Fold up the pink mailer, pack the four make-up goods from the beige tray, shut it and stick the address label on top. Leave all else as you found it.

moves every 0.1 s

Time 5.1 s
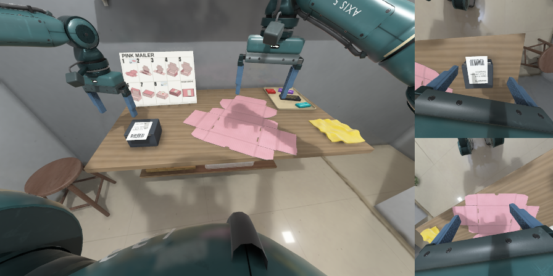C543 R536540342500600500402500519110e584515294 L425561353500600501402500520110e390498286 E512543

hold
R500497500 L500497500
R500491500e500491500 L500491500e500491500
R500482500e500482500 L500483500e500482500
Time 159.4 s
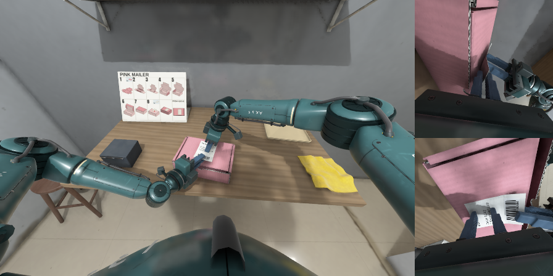C541 R500606358473596507474500403030e570536307 L495603345556517581510401514010e399557302 E506541

L498498499
L488499496
R500507500 L475500493
L464499495
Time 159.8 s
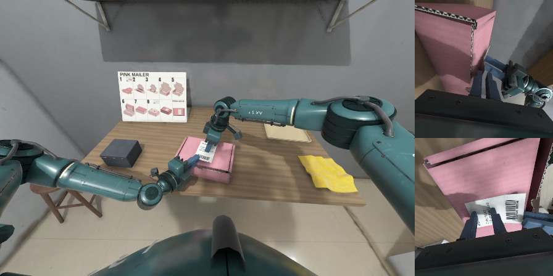C541 R500606358474596508474501403029e570536307 L488602342557517581510401514009e394556299 E506541

L457496499499500500514
L454488507
R500505500 L452480513500500500528
R500497500 L451473517
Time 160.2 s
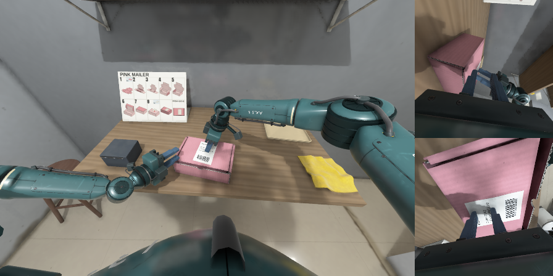C541 R500606358474596508474501403030e570536307 L468596346556517581510402514034e378548283 E506541

R499490499 L456473516
R497489490 L473482510
R495494479 L490494503
R494499475
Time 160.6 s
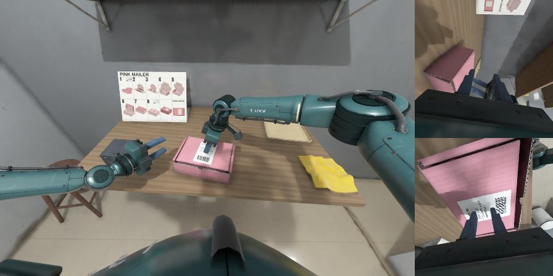C541 R499603352474596507474500403030e572533306 L458590349557518581510402515040e371543270 E506541

R493501476
R495504485
R499509494
R500513500
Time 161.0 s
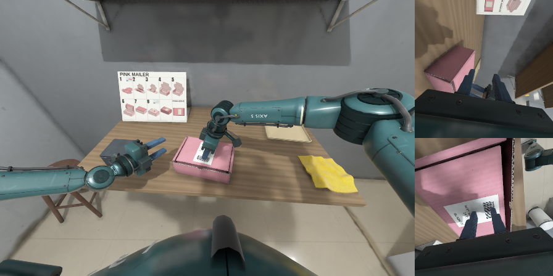C541 R497606347474596507474500403030e574532306 L458590349556517581510402514040e372543270 E506541

R500512501
R500507500
hold
hold
R500504500499500500504 L500500501
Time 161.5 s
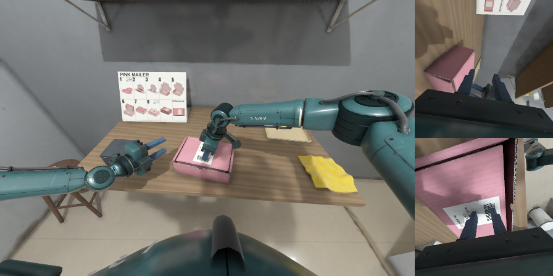C541 R497606347474596508474501403029e573533306 L458590349556517581510402514040e372543271 E506541

R501491500
R504475500499500500505
R513467498
R525469495500499500508
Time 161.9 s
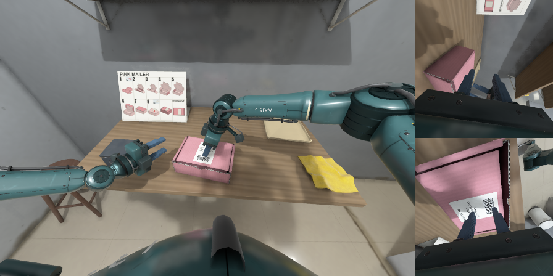C541 R500598346474596507474500403036e577528305 L458590349557517581510402514040e372543270 E506541

R535473494
R540475493500500500508
R542475492
R543475491499500500508e536487478
